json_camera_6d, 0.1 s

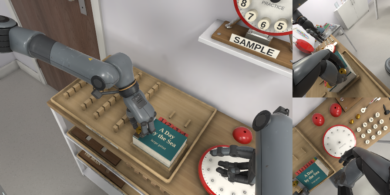R 196 168 601, -79 8 60, 46 73 51, 45, tips 17 16 123, 26 78 125, 6 78 124, -13 40 66. L -23 103 741, -3 65 76, -73 -53 42, 17, tips 17 -30 123, 25 -64 124, 6 -63 124, -14 -43 56. Base. Camera 727, 2 -66 -75
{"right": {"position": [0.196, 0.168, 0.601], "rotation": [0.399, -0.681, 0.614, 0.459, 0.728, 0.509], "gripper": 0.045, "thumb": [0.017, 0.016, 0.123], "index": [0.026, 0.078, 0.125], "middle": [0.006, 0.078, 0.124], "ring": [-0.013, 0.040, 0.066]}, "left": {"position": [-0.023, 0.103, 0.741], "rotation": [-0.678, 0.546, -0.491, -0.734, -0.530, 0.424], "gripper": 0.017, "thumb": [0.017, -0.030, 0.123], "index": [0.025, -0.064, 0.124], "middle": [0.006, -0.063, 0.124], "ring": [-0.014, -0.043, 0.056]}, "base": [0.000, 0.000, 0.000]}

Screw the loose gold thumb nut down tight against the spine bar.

{"right": {"position": [0.197, 0.168, 0.602], "rotation": [0.399, -0.681, 0.614, 0.458, 0.728, 0.509], "gripper": 0.045, "thumb": [0.017, 0.016, 0.123], "index": [0.026, 0.078, 0.125], "middle": [0.006, 0.078, 0.124], "ring": [-0.013, 0.040, 0.067]}, "left": {"position": [-0.020, 0.105, 0.742], "rotation": [-0.915, 0.289, -0.282, -0.403, -0.696, 0.594], "gripper": 0.002, "thumb": [0.017, -0.042, 0.120], "index": [0.025, -0.060, 0.123], "middle": [0.006, -0.060, 0.123], "ring": [-0.013, -0.043, 0.056]}, "base": [0.000, 0.000, 0.000]}
